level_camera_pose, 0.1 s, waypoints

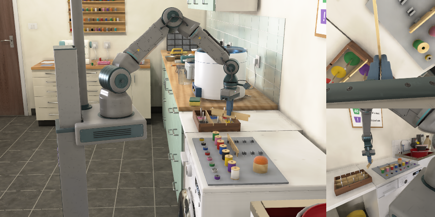R 316 508 1757, 0 100 0, -59 0 -81, 3. Base. Camera 624, 0 27 96, 100 0 0
R579627689500600500441500419003 B500500500

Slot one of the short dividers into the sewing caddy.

R576627701500600500462500408000 B500500501
